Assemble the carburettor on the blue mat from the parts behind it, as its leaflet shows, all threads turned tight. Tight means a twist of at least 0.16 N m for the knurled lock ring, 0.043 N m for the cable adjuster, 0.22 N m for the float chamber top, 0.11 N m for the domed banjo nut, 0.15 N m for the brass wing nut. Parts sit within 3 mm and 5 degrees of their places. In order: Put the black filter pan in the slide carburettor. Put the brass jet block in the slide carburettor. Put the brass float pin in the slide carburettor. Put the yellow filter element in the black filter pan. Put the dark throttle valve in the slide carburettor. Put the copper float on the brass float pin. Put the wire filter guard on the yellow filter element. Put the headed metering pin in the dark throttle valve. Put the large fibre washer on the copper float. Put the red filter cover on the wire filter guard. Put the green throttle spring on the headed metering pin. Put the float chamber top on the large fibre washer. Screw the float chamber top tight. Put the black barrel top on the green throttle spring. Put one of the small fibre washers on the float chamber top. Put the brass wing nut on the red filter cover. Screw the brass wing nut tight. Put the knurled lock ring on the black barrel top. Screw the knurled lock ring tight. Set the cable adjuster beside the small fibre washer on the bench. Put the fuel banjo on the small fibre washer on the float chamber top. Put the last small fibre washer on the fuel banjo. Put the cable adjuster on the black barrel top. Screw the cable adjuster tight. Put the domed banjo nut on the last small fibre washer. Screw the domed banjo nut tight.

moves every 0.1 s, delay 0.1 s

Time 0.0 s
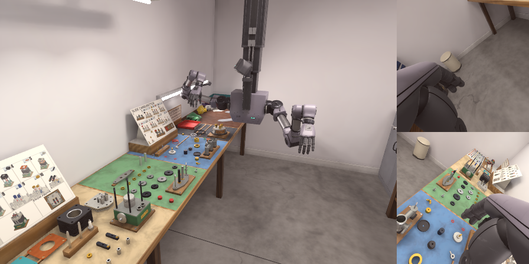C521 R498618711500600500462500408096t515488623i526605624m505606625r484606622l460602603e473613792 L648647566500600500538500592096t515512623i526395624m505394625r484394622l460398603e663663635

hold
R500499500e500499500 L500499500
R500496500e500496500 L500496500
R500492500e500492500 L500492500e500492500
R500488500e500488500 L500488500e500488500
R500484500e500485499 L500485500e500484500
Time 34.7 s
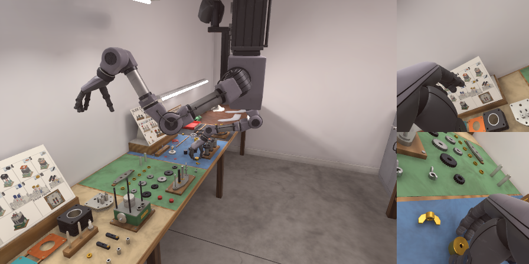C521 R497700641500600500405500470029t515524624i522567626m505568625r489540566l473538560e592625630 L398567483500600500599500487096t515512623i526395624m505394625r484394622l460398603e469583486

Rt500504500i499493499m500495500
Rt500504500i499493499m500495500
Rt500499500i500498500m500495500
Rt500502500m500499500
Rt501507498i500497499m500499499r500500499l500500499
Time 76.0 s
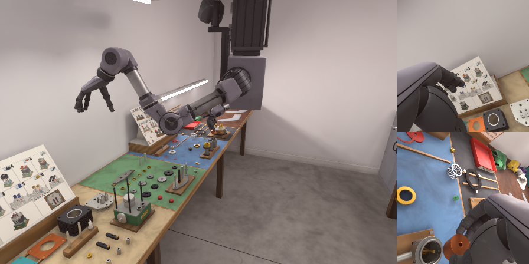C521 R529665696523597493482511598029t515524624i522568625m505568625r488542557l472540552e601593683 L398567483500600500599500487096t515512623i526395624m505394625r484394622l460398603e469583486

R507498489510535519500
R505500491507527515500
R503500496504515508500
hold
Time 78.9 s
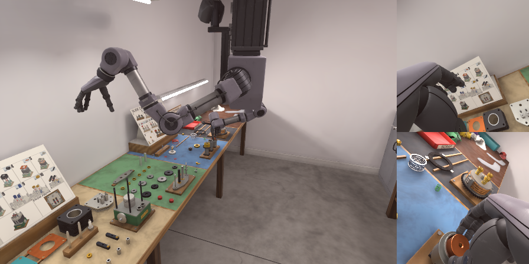C521 R530681693500600500521500598034t515520624i523570625m505569624r488542557l472540552e604613654 L398567483500600500599500487096t515512623i526395624m505394625r484394622l460398603e469584486

R500501500m500505501
Rt500500501i500501500m500505501
R500496500m500505501
R500488500
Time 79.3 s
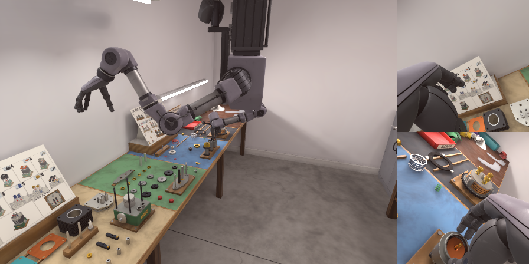C521 R530681693500600500521500598040t514519624i523573625m505574625r488542557l472540552e604613655 L398567483500600500599500487096t515512623i526395624m505394625r484394622l460398603e469584486

R497485506500498500500t500497500i500504500m500505500r500499503l500499503
R491491515500494500500t500494500i501508500m500506500r500499505l500499504
R483498526500490500500t501491500i501510500m500509500r500499506l500498505
R474502537500485500500t501490500i501510500m500509500r500499505l500499504
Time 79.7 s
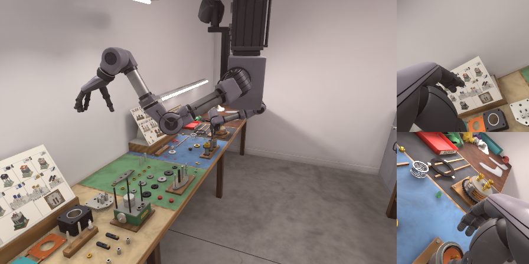C521 R526677699500600500513500599052t515514625i524580625m505581625r489541562l473538556e603609665 L398567483500600500599500487096t515512623i526395624m505394625r484394622l460398603e469583486

R469504544500482500500
R467505549500481500500t500496500r500500502
R466507551500480500500l500500501
R465508552500479500500r500500501
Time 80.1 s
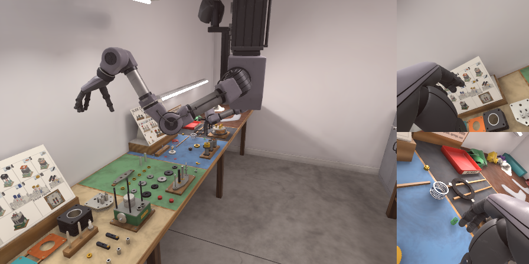C521 R513680719501600499485501599065t515507625i524587625m505587625r489540565l473538559e593603681 L398567483500600500599500487096t515512623i526395624m505394625r484394622l460398603e469583486

R464510552500478501500
R464511552500478501500
R465513551501479501500
R467516548501481501500
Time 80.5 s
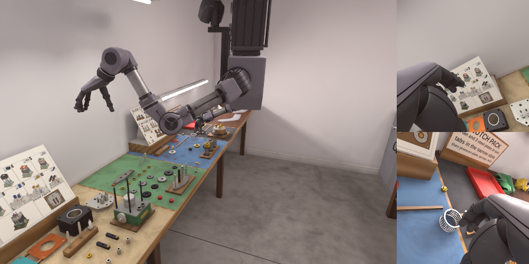C521 R498684741501600499455501589066t515506625i524587625m505587625r489540566l473538559e577606685 L398567483500600500599500487096t515512623i526395624m505394625r484394622l460398603e469584486

R473518539501484500500
R482517525501488500500
R490514513501493501500
R496508504
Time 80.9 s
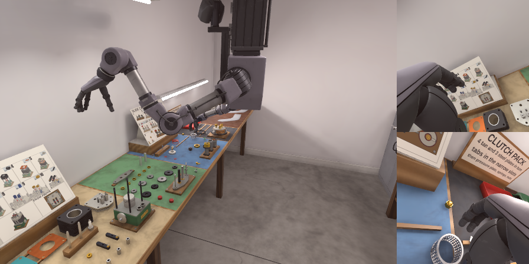C521 R490691754500600499439501579066t515506625i524587625m505587625r489540566l473538559e560611684 L398567483500600500599500487096t515512623i526395624m505394625r484394622l460398603e469584486

hold
hold
hold
R500508498
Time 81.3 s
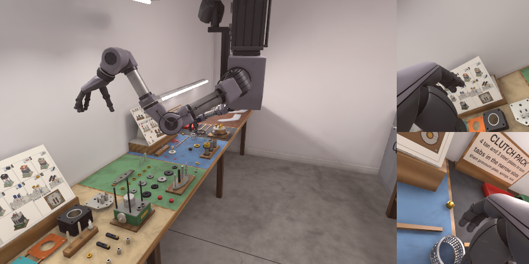C521 R489691754500600500439500579066t515506625i524587625m505587625r489540566l473538559e559611683 L398567483500600500599500487096t515512623i526395624m505394625r484394622l460398603e469584486

R500515498
R500516497
R500510499
R500505500
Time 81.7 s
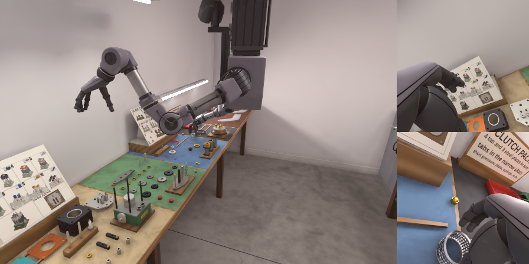C521 R489697753500600500439500579066t515506625i524587625m505587625r489540566l473538559e555614681 L398567483500600500599500487096t515512623i526395624m505394625r484394622l460398603e469583486

R500502500
hold
Rt500501500i500498500m500498500
Rt500504500i500495500m500495500
hold
Rt500504500i500495500m500495500
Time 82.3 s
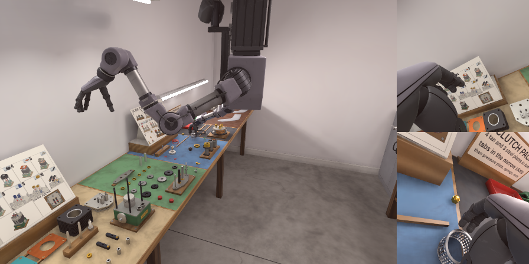C521 R489697753500600500439500579060t515508625i524584625m505584625r489540566l473538559e555614680 L398567483500600500599500487096t515512623i526395624m505394625r484394622l460398603e469583486

Rt500504500i500495500m500495500
Rt500504500i500495500m500495500
Rt500504500i500495500m500495500
Rt500504500i500495500m500495500
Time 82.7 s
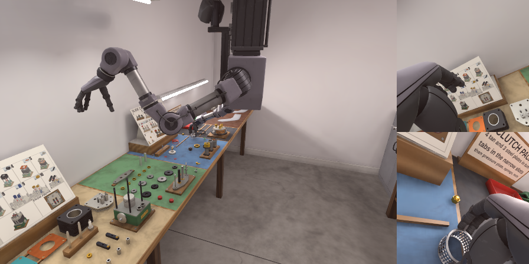C521 R489697753500600500439500579050t515513625i523578625m505578625r489540566l473538559e555614680 L398567483500600500599500487096t515512623i526395624m505394625r484394622l460398603e469583486

Rt500499500i500495500m500495500
Rt500503500i500499500m500499500
Rt500507499i500499499m500499499r500500497l500500498
hold
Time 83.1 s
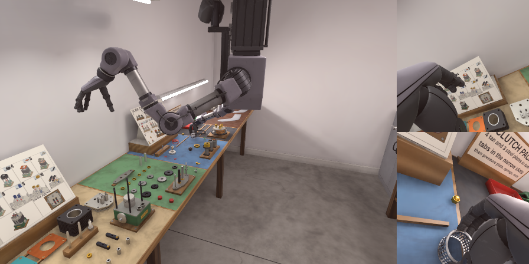C521 R489697753500600500439500579048t515512625i523575626m505575626r489540566l473538559e555614680 L398567483500600500599500487096t515512623i526395624m505394625r484394622l460398603e469583486

Rt500508499i500497499m500497499r500500497l500500497
Rt500506500i500496500r500500497
Rl500500498
R500498500500499500500t501506500r500501497l500500498
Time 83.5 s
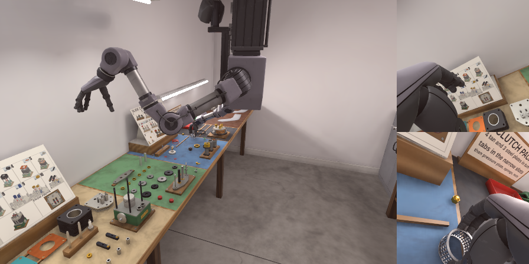C521 R489697753500600500439500579047t515514624i523576625m505576625r489540562l473538556e555614680 L398567483500600500599500487096t515512623i526395624m505394625r484394622l460398603e469583486

R500490499502495499500
R501480498504490498500
R503470490506480494500r500501499l500501499
R504461480508469490500
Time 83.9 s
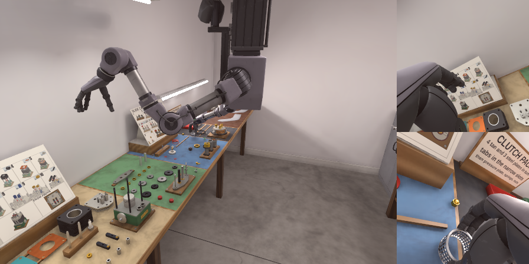C521 R490692752502600504431499572047t515514625i523576625m505576625r488541559l473538555e564610684 L398567483500600500599500487096t515512623i526395624m505394625r484394622l460398603e469583486

R507461466507461485500
R510465456506457481500
R512472449505455479500
R513477446503455479500
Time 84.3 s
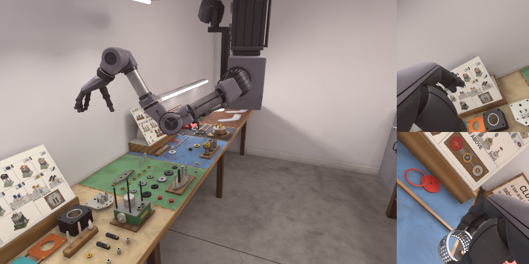C521 R493676738518596522404513524047t515514625i523576625m505576625r488542559l473539554e579593695 L398567483500600500599500487096t515512623i526395624m505394625r484394622l460398603e469583486

R514481443500454479500
R516484441498455480500
R517487439495455482500
R519488437492455484500
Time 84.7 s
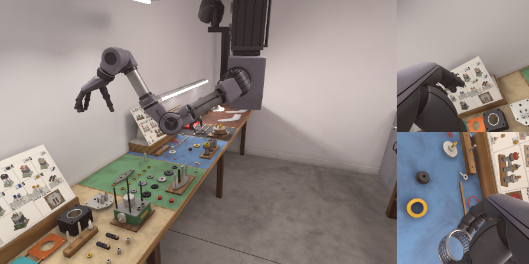C521 R500668714525589539417541461047t515514625i523576625m505576625r488542559l473539554e579578703 L398567483500600500599500487096t515512623i526395624m505394625r484394622l460398603e469583486

R519490436489456488500
R520492435485458491500
R520494437482461494500
R520496438480463498500
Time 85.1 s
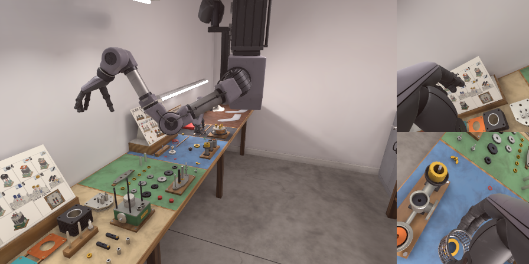C521 R508664686514592537465539415047t515514625i523576625m505576625r488542559l473539554e579578703 L398567483500600500599500487096t515512623i526395624m505394625r484394622l460398603e469583486

R519499441477468501500
R518502445476472502500
R512504460480481502500
R508506471485489502500
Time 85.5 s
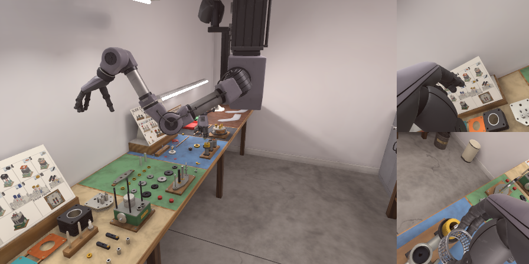C521 R515664662501599510507510401047t515514625i523576625m505576625r488542559l473539554e584589696 L398567483500600500599500487096t515512623i526395624m505394625r484394622l460398603e469584486

R503504486492496501500
hold
R499501500499500500500
hold
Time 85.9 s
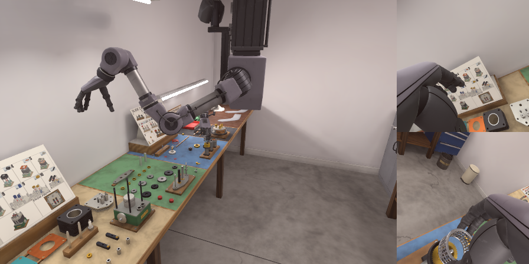C521 R516666656500600500513500401047t515514625i523576625m505576625r488542559l473539554e585592694 L398567483500600500599500487096t515512623i526395624m505394625r484394622l460398603e469583486

R500500500
hold
hold
R499507499
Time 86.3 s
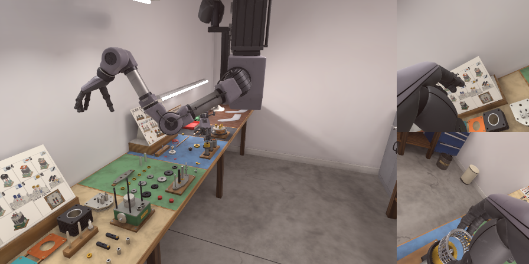C521 R516666656500600500514500401047t515514625i523576625m505576625r488542559l473539554e585592694 L398567483500600500599500487096t515512623i526395624m505394625r484394622l460398603e469584486

R499513499
R499513498
R499511500
R500513500
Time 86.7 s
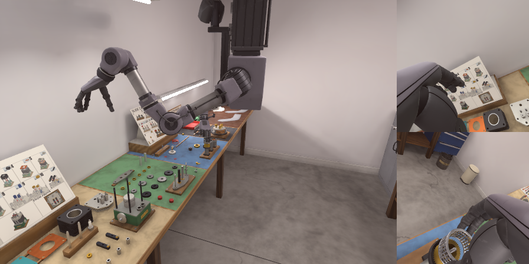C521 R516670656500600500514500401047t515514625i523576625m505576625r488542559l473539554e586601687 L398567483500600500599500487096t515512623i526395624m505394625r484394622l460398603e469583486

R500516500
R500515500
R500513500
hold
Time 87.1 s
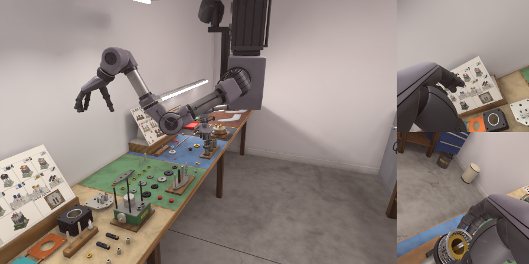C521 R516677655500600500513500401047t515514625i523576625m505576625r488542559l473539554e586607680 L398567483500600500599500487096t515512623i526395624m505394625r484394622l460398603e469584486

R500502500
hold
hold
hold
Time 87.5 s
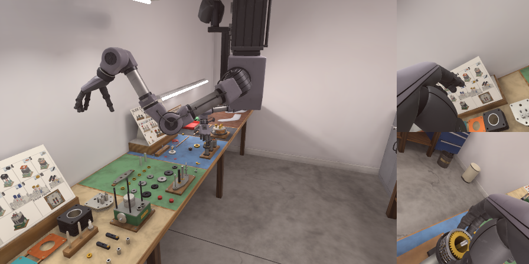C521 R516678655500600500513500401047t515514625i523576625m505576625r488542559l473539554e586608679 L398567483500600500599500487096t515512623i526395624m505394625r484394622l460398603e469584486

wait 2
Rt500504500i500498500m500498500
Rt500501500i500499500m500499500
Rt500499500i500501500m500501500
hold
Rt500499500i500501500m500501500
Rt500499500i500501500m500501500
Rt500496500i500504500m500504500
Rt500497500
Rt500499500i500504500m500504500r500499503l500499503
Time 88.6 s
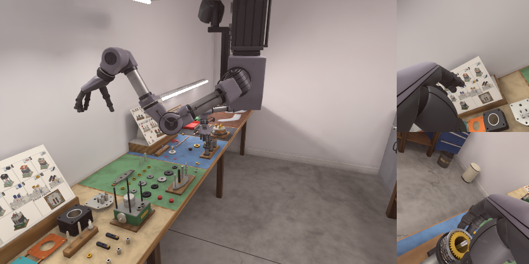C521 R516678656500600500513500401055t515510625i523580625m505580625r488542559l473539554e586608679 L398567483500600500599500487096t515512623i526395624m505394625r484394622l460398603e469583486

Rt500501500r500499505l500499504
R500498500r500499505l500499504
R500491500t500501500r500499504l500500503
R500484501
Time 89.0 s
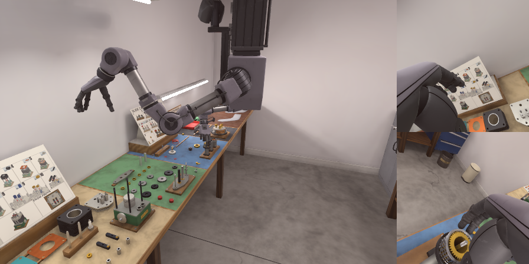C521 R516676655500600500513500401056t515511625i524582625m505582625r489540564l473538558e586606681 L398567483500600500599500487096t515512623i526395624m505394625r484394622l460398603e469583486

R500480501l500500501
R500481500r500500501
R500488500
hold
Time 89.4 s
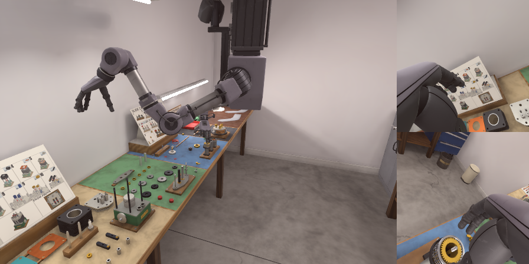C521 R516669656500600500513500401056t515511625i524582625m505582625r489540566l473538559e586598689 L398567483500600500599500487096t515512623i526395624m505394625r484394622l460398603e469583486

hold
hold
Ri500501500
Rt500497500i501505501m500493497
Rt500489500i501513501m500475485
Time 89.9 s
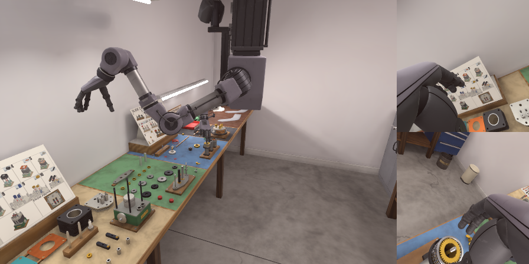C521 R516669656500600500513500401057t515510625i524583626m505581625r489540566l473538559e586598689 L398567483500600500599500487096t515512623i526395624m505394625r484394622l460398603e469583486

Rt500482499i502515500m500465466
Rt500481498i501514499m500473460
Rt500487498i501511498m500487467
hold
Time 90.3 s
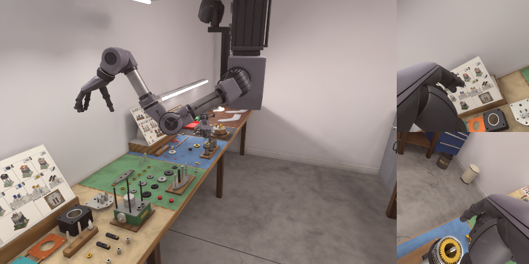C521 R516669656500600500513500401068t515490623i526602625m505545582r489540566l473538559e586598689 L398567483500600500599500487096t515512623i526395624m505394625r484394622l460398603e469583486

Rm500499492
hold
hold
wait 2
R491499502500510500500t500507501i499495501
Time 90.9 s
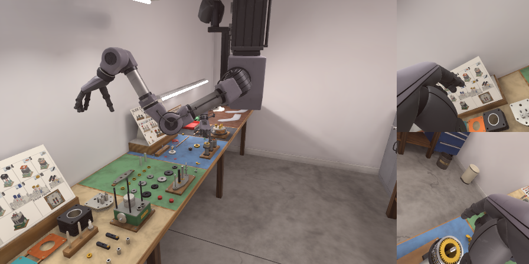C521 R516669656500600500513500401071t515488623i526605625m505544574r489540566l473538559e586598689 L398567483500600500599500487096t515512623i526395624m505394625r484394622l460398603e469583486

R480499504500521500500t500510501i499491501
R468501508500533500500t500512501i499489501
R461503509500542500500t500511498i499490500
R457503510500546500500t500511493i499490495
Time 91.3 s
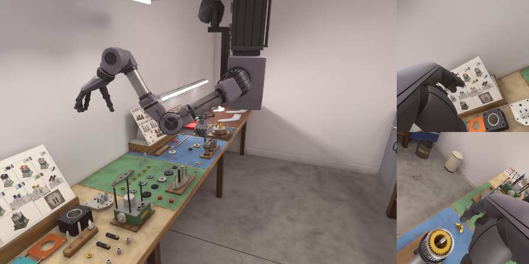C521 R506669658500600500477500403055t515499624i525594626m505544574r489540566l473538559e585597690 L398567483500600500599500487096t515512623i526395624m505394625r484394622l460398603e469584486

R455504510500547501500t500511489i499490491
R454505510501549501500t500510487i499490487
R455505510501549501500t500510491i499491489
R454505510501549501500t500510495i499491493
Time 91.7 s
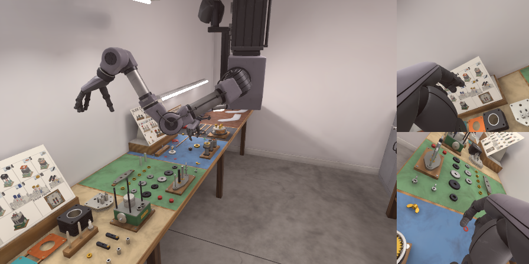C521 R487671663501600500420501440033t515514611i524579614m505544574r489540566l473538559e584612675 L398567483500600500599500487096t515512623i526395624m505394625r484394622l460398603e469584486

R453506511501549501500t500510498i499490497
R454507510501549500500t500506499i499493499
R455507510501549500500i499495500
R455507509501549500500i499495500
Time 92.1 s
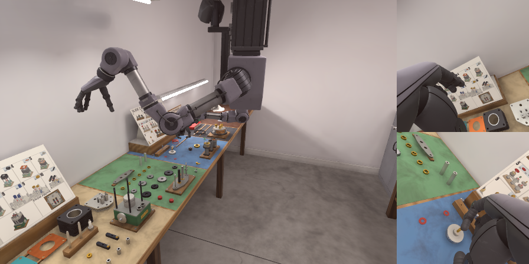C521 R468674668501600499400501508017t515524608i523569610m505544574r489540566l473538559e568630648 L398567483500600500599500487096t515512623i526395624m505394625r484394622l460398603e469584486

R455508509502548500500
R455509510502548500500t500501500
R455510509501548500500t500503500
R456512509501548500500t500499500i500499500
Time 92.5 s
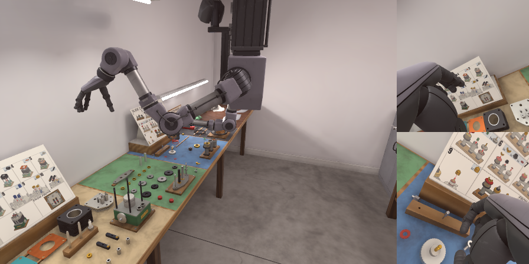C521 R449678672500600498430501571014t515525608i522564610m505544574r489540566l473538559e540632631 L398567483500600500599500487096t515512623i526395624m505394625r484394622l460398603e469584486

R459513509502544499500t500502500i500497499m500500498r500500498l500500499
R469514507502535499500t500501500i500501500m500499500r500500501l500500501
R480512504501524500500t500501500i500500499r500500501l500500501
R492508501501513500500t500501500i500502500m500500501r500500501
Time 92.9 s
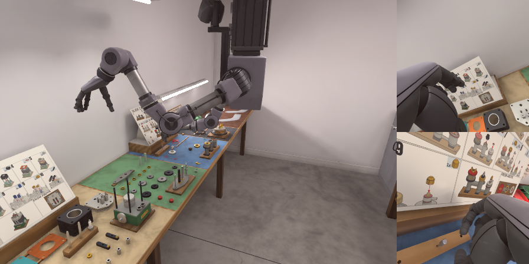C521 R433683676500600499480501598011t515527608i522564609m505543573r489540566l473538559e515623630 L398567483500600500599500487096t515512623i526395624m505394625r484394622l460398603e469584486

Rt500501500
R500500500i500501501
hold
R500502500
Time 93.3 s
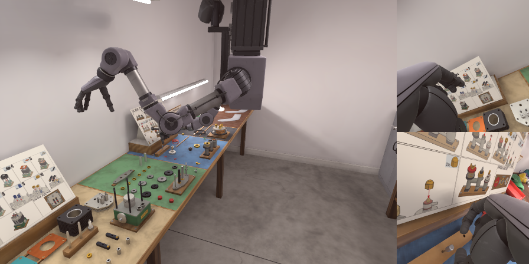C521 R432685676500600500487500599011t516528608i523565610m505544574r489540566l473538560e513622629 L398567483500600500599500487096t515512623i526395624m505394625r484394622l460398603e469584486

R501508501500499500500
R501514502
R500518502
R500518501
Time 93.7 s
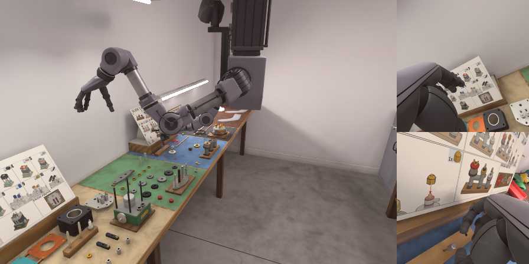C521 R432689676500600500486500599011t516528608i523565610m505544574r489540566l473538560e512621630 L398567483500600500599500487096t515512623i526395624m505394625r484394622l460398603e469583486

R500514500
R500508500
R500504500l500500499
hold
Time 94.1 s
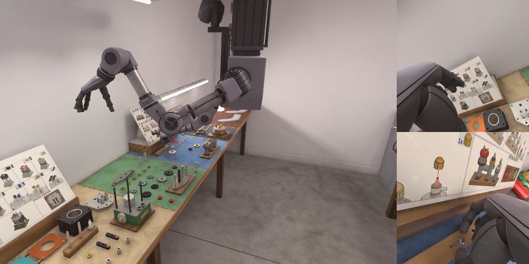C521 R432694676500600500486500599011t516528608i523565610m505544574r489540566l473538560e511620630 L398567483500600500599500487096t515512623i526395624m505394625r484394622l460398603e469583486

hold
Rt500501500i500498500
Rt500505500i500495500
Ri500495500
Ri500495500
